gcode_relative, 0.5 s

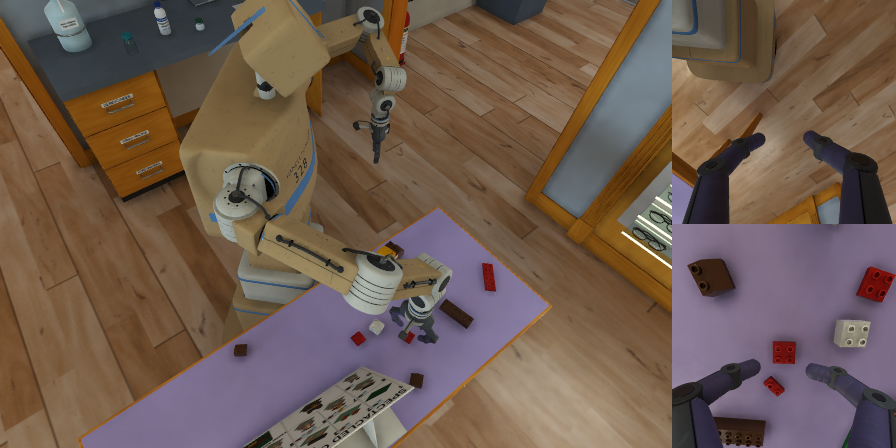R 436 -285 759, -1 0 -100, -87 49 0, 47, tips 0 -33 134, 0 30 131. L 280 343 807, 0 0 -100, -13 99 0, 43, tips 0 31 146, 0 -29 147. Base. Camera 279 -765 1861, -7 59 -80, 99 14 2

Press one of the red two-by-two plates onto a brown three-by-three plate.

T1 G91 G1 X0.1 Y-0.3 Z-2.0 A-0.1 B0.0 C0.4 S43.4
T1 M100 (thumb) 0.0 -1.3 -3.2
T1 M100 (index) 0.0 -0.3 -0.1
T2 G91 G1 X-0.1 Y0.3 Z-0.1 A0.0 B0.0 C0.0 S44.0
